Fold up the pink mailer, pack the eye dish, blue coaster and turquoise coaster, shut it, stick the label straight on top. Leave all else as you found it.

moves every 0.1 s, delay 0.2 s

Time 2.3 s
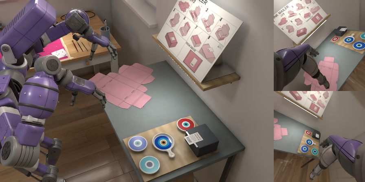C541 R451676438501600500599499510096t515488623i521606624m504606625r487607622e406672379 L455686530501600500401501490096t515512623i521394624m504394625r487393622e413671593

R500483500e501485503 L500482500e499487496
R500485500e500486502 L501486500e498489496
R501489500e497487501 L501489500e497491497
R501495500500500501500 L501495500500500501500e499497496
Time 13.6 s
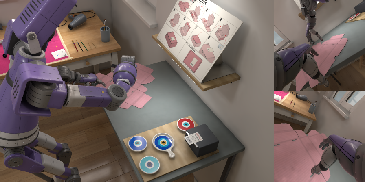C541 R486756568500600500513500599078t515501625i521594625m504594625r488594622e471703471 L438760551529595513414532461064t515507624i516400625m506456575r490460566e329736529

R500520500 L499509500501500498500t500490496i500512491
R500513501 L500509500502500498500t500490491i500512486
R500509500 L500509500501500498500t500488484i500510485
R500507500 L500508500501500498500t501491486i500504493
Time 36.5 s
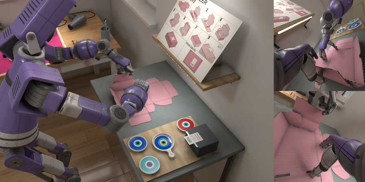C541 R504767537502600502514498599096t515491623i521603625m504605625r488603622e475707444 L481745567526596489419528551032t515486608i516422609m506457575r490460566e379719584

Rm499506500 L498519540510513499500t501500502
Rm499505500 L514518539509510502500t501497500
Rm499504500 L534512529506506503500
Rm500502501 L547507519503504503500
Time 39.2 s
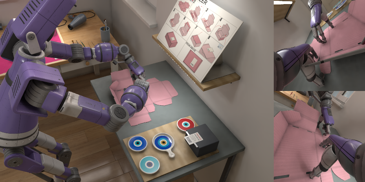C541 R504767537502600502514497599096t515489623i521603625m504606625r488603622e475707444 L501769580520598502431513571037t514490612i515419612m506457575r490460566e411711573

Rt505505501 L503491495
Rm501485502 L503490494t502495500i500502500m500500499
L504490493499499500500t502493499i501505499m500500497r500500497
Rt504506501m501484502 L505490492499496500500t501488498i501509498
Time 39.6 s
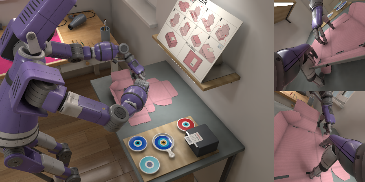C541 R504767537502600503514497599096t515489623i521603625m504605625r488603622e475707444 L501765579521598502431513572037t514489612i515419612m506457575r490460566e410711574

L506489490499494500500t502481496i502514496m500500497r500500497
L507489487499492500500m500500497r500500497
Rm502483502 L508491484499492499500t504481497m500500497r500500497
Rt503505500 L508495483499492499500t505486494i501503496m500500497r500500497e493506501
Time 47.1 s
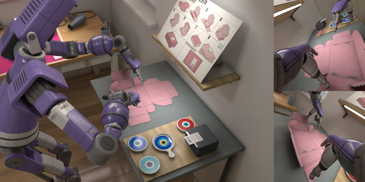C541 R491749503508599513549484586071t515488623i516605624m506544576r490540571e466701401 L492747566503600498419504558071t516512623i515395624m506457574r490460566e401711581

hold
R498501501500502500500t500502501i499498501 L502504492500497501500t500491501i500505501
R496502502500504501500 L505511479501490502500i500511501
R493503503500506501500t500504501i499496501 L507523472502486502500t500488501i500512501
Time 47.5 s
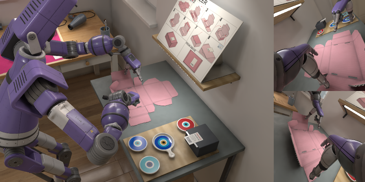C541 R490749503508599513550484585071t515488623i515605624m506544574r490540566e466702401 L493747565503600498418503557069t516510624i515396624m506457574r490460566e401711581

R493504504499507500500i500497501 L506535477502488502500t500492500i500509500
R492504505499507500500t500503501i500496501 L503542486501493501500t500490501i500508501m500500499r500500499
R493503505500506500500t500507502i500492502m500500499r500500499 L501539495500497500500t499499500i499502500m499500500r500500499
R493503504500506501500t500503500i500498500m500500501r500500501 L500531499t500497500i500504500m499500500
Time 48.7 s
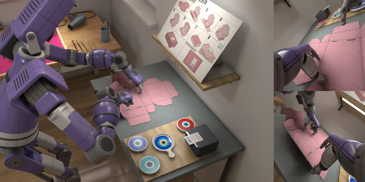C541 R481753508510599509572487569051t515501625i515590625m506544574r490540567e463714411 L495766556501600500410500543039t515493624i516423625m506457569r490460560e401719573

R494504505499507500500t500504496i500497494e499508511 Lt500498500i499492501m500500501r500499501
R494503505499506500500t500504493i500496492 Lt500499500r500500502
R495502505500506500500t500504493i500497495 Li500491500m500500503r500500503
R496510504500506501500t500504493i500497495 Lm500500503r500501503
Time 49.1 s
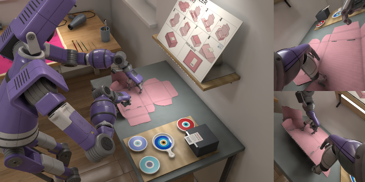C541 R478754509510599508578487561042t515507621i515584617m506544574r490540567e462718415 L495766556501600500410501543039t515494624i515423625m506456568r490459560e401719573

R499521502t500506494i500498500 Li500490501m500500503
R501528500499503500500t500509499i501493499m500500498r500501498 Lt500500501
R501531499t500501498i501498497m500500501r500500499 Lr500500501
R501525499500502500500t500502499i500499500m500500501 Lm500500501r500500501
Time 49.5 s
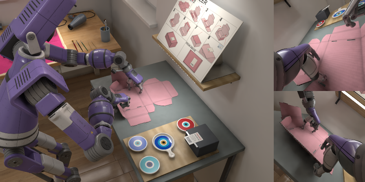C541 R477761510510599507582488557033t515513614i515580614m506544573r490540566e459722417 L496766556501600500410501543039t515494624i516423625m506456571r490460563e401719573

R502514499t500506498i500495499m500500499r500500498 Li499490500
Rt500500496i499501499m500500501r500500501 Lm500500501r500500501
Rt500502500i500497498m500500499r500500499
Rt500495498i500504498m500500501r500500502
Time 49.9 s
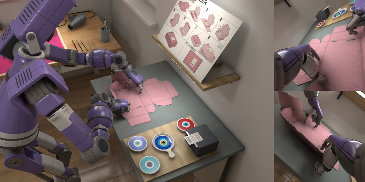C541 R477768509510599507583488555026t515518612i516575612m506544573r490540564e456724416 L496766556501600500410501543040t515494625i516422625m506457572r490460564e401719573

Rt500500499i500500499r500500501
R502500501t500505498i500496499m500500497r500501498
R503500502t500500499i500501500m500500501r500501500
Rt500498498i500503499m500500501r500500501
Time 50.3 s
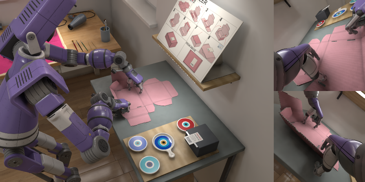C541 R477767509510599507583488555028t515517610i516576610m506544573r490540565e456724416 L496766556501600500410500543040t515494625i516422625m506457573r490460565e401719573

R502500502 Lm500500501
hold
hold
R511495501500494500500
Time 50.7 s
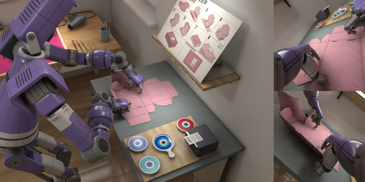C541 R477767510510599507583488555031t515515608i516579609m506543574r490540566e456724417 L496766556501600500410500543040t515494625i516422625m506457573r490460565e401719573

R520490501500488500500
R521489503500484500500e519477490
R515492505500482500500
R510493508500481501500
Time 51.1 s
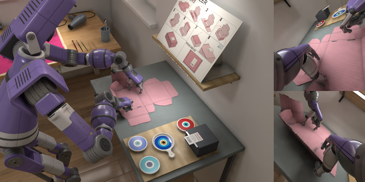C541 R483764510509599508574488566032t515515608i516579609m506544574r490540566e461718414 L496766556500600500410500543040t515494625i515421625m506457574r490460565e401719573

R508494510500481501500
R507494512500481500500
R505494513500481500500
R503494515500481501500
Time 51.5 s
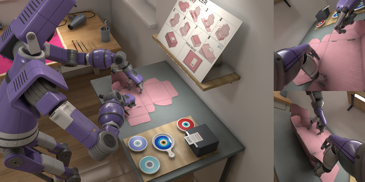C541 R485762514507599510554488583032t516514608i516579609m506544574r490540566e466711414 L496766556500600500410500543040t515494625i515421625m506457574r490460565e401719573

R501495516500481501500
R499496519500481500500
R497497520500482500500
R493498522500483501500
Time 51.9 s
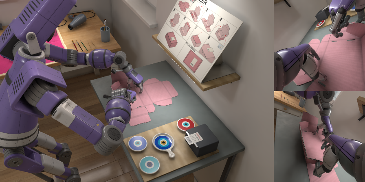C541 R486759520504599511530488595032t515514608i516579609m506544574r490540566e472706418 L496766556500600500410500543040t515494625i515421625m506457574r490460565e401719573

R489500522500483501500e511491520
R486503520500483501500e509493519
R487504515500486500500t501499501i500501501e506495515
R498501504500497500500
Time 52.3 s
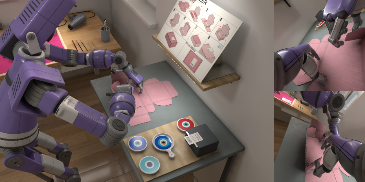C541 R481759528501599512506488599032t515514608i516579609m506544574r490540566e476703426 L496766556501600500410500543040t515494625i515421625m506457574r490460565e401719573

R511497492500509500500t500498502i499501502
R516498482500515501500t500499502
R515499478501514500500t500498503i500501502
R514499474502512499500t500499502
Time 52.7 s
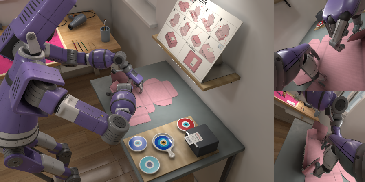C541 R483758526501599512512488599035t515513610i515581611m506544574r490540566e476703424 L496766556500600500410500543040t515494625i515421625m506457574r490460565e401719573

R514497471505509498500t500500501
R517492470510504496500t500501499
R522488470513500493500
R528492469506496492500
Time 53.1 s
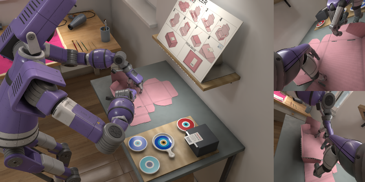C541 R488756515506598519523480595036t515512612i515581612m506544574r490540566e471702410 L496766556500600500410500543040t515494625i515421625m506457574r490460565e402719573

R532500467497494492500
R533508469490493493500
R530516472487494494500e508481500
R520525483490496497500
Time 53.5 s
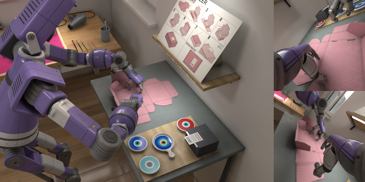C541 R500755502516597520514477596035t515513611i515581612m506544574r490540566e470693401 L496766556500600500410500543040t515494625i515421625m506457574r490460565e402719573

R510530493495498499500
R502526500
R501517501
R501512502 L497515500
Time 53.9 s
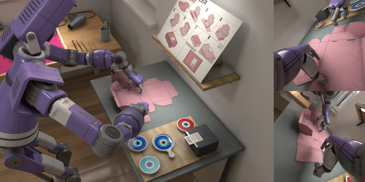C541 R505765497518598512510486599035t515513611i515581612m506544574r490540566e472693404 L496766556500600500410500543040t515494625i515421625m506457574r490460565e401719573

R501511501 L498515499
R500508504 L498515497
R499504507 L499515497
R499501509
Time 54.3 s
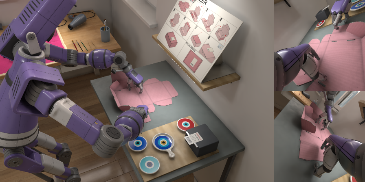C541 R505769498518598512510486599035t515513611i515581612m506544574r490540566e472695405 L496766555501600500410500543041t515494625i515421625m506457574r490460565e402719573

R499502508
R500502505
hold
R501502502500500500500
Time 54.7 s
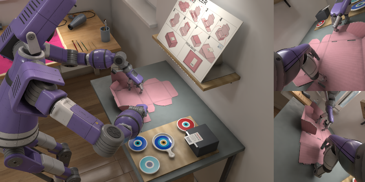C541 R504769500518598512510486599036t515512611i515581612m506544574r490540566e472696407 L496766555501600501410500543042t514496624i515422625m506457574r490460565e402719573

hold
hold
R500502504
R499502505
hold
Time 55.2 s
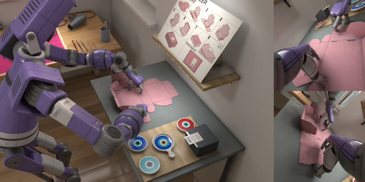C541 R504769500519598512510486599036t515511611i515581612m506544574r490540566e472696407 L496766555501600501410500543042t514496624i515422625m506457574r490460565e402719572

R500502504t501502500
Rt502503500
hold
hold
R500502504t502504499
R500502505
Rt503505499
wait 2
R499498505t503506498
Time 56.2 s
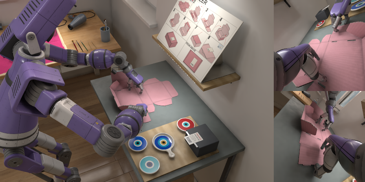C541 R504769501519598511510487599037t514511611i515581612m506544574r490540566e472696407 L496766555501600501410500543042t514496624i515422625m506457574r490460565e402719572

R499494505
R500491505
R500489506t504507498
R499487507
R499485508t504507497
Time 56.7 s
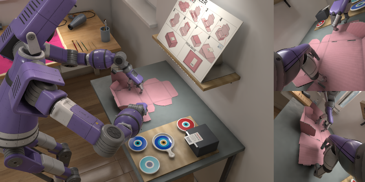C541 R504766501519598511509487599037t514511612i515581612m506544574r490540566e473695406 L496766555501600501410500543042t514496624i515422625m506457574r490460565e402719573

R498482509
R498481510
R497480513
R497479515
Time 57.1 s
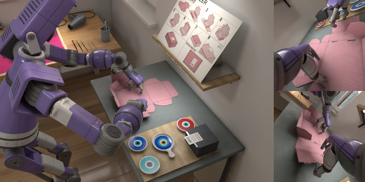C541 R503759503519598512509486599033t516514610i515581612m506544574r490540566e473693406 L496766555501600501410501543042t514496624i515422625m506457574r490460565e402719572

R496479517501502502500t502503500
R496479520501505503500e507496511
R496480524501509506500t501502501
R495482528502512508500t501502500i500499499
